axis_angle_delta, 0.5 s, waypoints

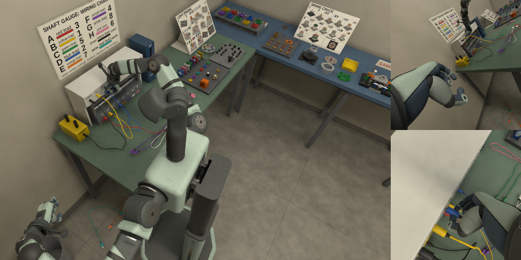R 630 -317 1078, 49 53 -69, -15 -73 -67, 2, tips 14 28 90, 15 48 91, 5 38 52, -9 36 47. L 391 302 1101, 5 -41 -91, -66 67 -33, 14, tips 14 -21 90, 14 -58 92, 5 -37 62, -8 -34 56. Base. Camera -157 462 2106, 19 -59 -79, -91 -40 8

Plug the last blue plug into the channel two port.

right position: 0.9 0.0 0.2; rotation: 0.00 -0.92 0.40 0.3; gripper: 0.0; thumb: 0.4 1.6 -0.8; index: 0.4 -1.6 -1.0; middle: 0.0 0.0 0.0; ring: 0.0 0.0 0.0
left position: 0.1 0.0 -0.1; rotation: -0.25 0.97 -0.01 0.1; gripper: 1.3; thumb: 0.0 0.0 0.0; index: 0.0 0.0 0.0; middle: 0.0 0.0 0.0; ring: 0.0 0.0 0.0
base: 0.0 0.0 0.0
